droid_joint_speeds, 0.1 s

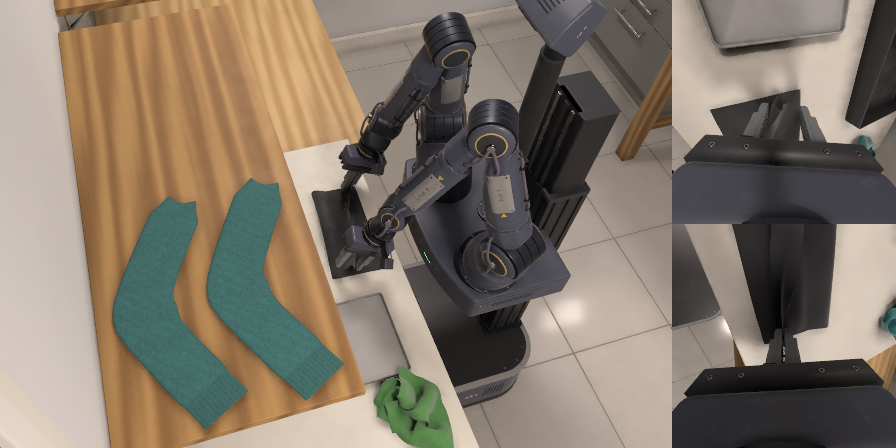R joints -68 34 -74 152 -59 -18 -23, 312 -190 23, 43 5 -90, 90 -10 42, 2. L joints -66 38 -40 131 -17 5 125, 383 47 35, 41 -9 -91, 89 -19 42, 44. Torso joints 462. Base. Camera 724 866 1466, -20 -54 -82, -95 30 3

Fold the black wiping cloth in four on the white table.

[-0.01, 0.00, 0.00, 0.00, 0.01, 0.00, 0.00, 1.00, -0.22, -0.23, -0.12, 0.03, 0.00, 0.24, -0.01, 0.60, 0.000, 0.000, 0.000, 0.00]
